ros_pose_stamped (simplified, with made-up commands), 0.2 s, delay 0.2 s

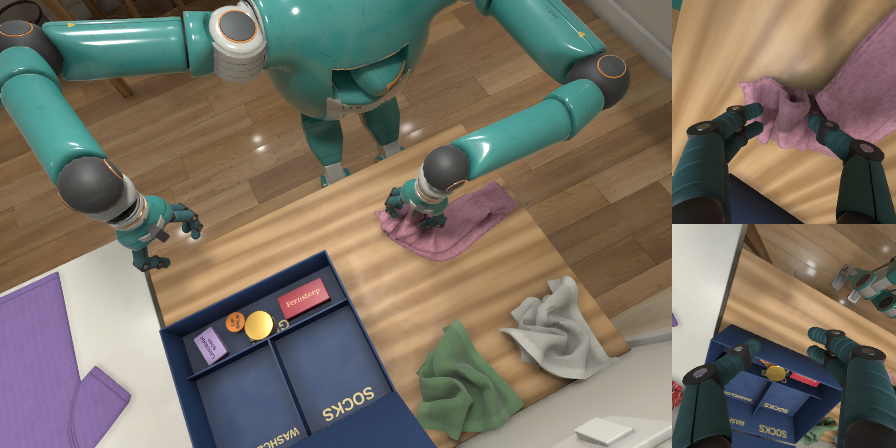R 370 -461 189, -1 1 -100, -58 82 1, 52, tips 0 -35 145, 12 34 147, -12 34 147. L 418 -19 38, -13 -12 -98, 73 66 -18, 50, tips 0 36 146, 12 -31 147, -12 -31 147. Base. Camera 719 -216 852, -39 5 -92, 34 94 -9
right_pose: {position: {x: 0.3700, y: -0.4606, z: 0.1893}, orientation: {x: 0.302, y: -0.953, z: -0.004, w: 0.002}}
right_gripper: {position: 0.0522}
right_thumb: {thumb_x: 0.0000, thumb_y: -0.0352, thumb_z: 0.1454}
right_index: {index_x: 0.0115, index_y: 0.0340, index_z: 0.1465}
right_middle: {middle_x: -0.0115, middle_y: 0.0342, middle_z: 0.1466}
left_pose: {position: {x: 0.4184, y: -0.0194, z: 0.0379}, orientation: {x: -0.402, y: -0.911, z: 0.084, w: 0.035}}
left_gripper: {position: 0.0497}
left_thumb: {thumb_x: 0.0000, thumb_y: 0.0359, thumb_z: 0.1461}
left_index: {index_x: 0.0115, index_y: -0.0309, index_z: 0.1471}
left_middle: {middle_x: -0.0115, middle_y: -0.0310, middle_z: 0.1466}
base: {forward: 0.0000, left: 0.0000, turn_left: 0.000}

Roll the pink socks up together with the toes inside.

right_pose: {position: {x: 0.3702, y: -0.4605, z: 0.1895}, orientation: {x: 0.302, y: -0.953, z: -0.004, w: 0.002}}
right_thumb: {thumb_x: 0.0000, thumb_y: -0.0349, thumb_z: 0.1453}
right_index: {index_x: 0.0115, index_y: 0.0338, index_z: 0.1465}
right_middle: {middle_x: -0.0115, middle_y: 0.0344, middle_z: 0.1465}
left_pose: {position: {x: 0.4124, y: -0.0244, z: 0.0846}, orientation: {x: -0.403, y: -0.914, z: 0.035, w: 0.012}}
left_gripper: {position: 0.0501}
left_thumb: {thumb_x: 0.0000, thumb_y: 0.0342, thumb_z: 0.1459}
left_index: {index_x: 0.0115, index_y: -0.0328, index_z: 0.1470}
left_middle: {middle_x: -0.0115, middle_y: -0.0331, middle_z: 0.1465}
